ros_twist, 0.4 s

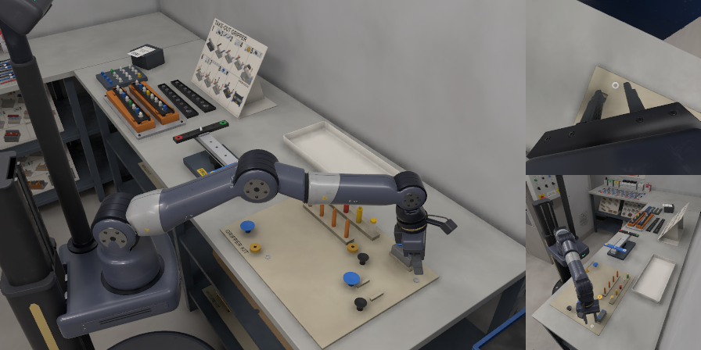R 742 -260 71, 21 -14 -97, -57 -82 -1, 39. Camera 144 -961 972, 23 77 -59, 95 -30 -3

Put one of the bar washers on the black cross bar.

twist: {linear: {x: 0.010, y: -0.016, z: -0.085}, angular: {x: -0.01, y: 0.00, z: -0.01}}
gripper: {position: 0.039}
